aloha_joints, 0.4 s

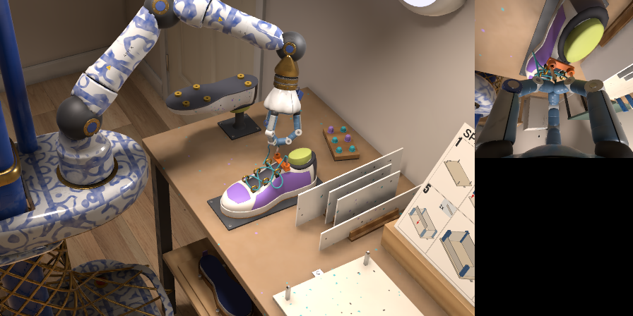R joints -18 46 -58 81 17 76 50, 502 -217 156, -25 -28 -93, 9 -96 27, 0, tips 0 -8 134, 5 4 132, -8 4 134. Torso joints 467. Base. Camera -219 -1453 1313, 34 69 -65, 90 -43 2
[-0.322, 0.802, -1.019, 1.414, 0.291, 1.319, 0.878, 0.00, 0.000, -0.008, 0.134, 0.005, 0.004, 0.132, -0.008, 0.004, 0.134, 0.467, 0.000, 0.000, 0.000]

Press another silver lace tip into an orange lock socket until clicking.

[-0.366, 0.927, -1.056, 1.314, 0.181, 1.415, 0.956, 0.00, 0.000, -0.003, 0.131, 0.002, 0.000, 0.130, -0.002, 0.001, 0.130, 0.467, 0.000, 0.000, 0.000]
